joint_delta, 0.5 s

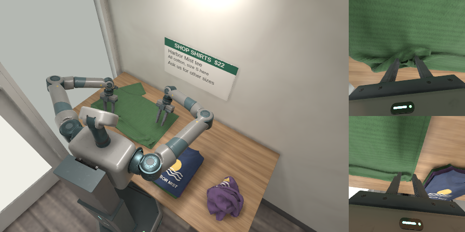R joints 89 23 -95 90 -62 91 -103, 514 -56 110, -49 9 -87, -18 -98 0, 39. L joints 93 60 -109 106 -79 86 -132, 474 379 38, -34 -3 -94, 8 -100 0, 55. Torso joints 715. Base. Camera -283 -489 1319, 58 23 -78, 42 -91 4

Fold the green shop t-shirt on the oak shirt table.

L498502500501499498499478 B500500500
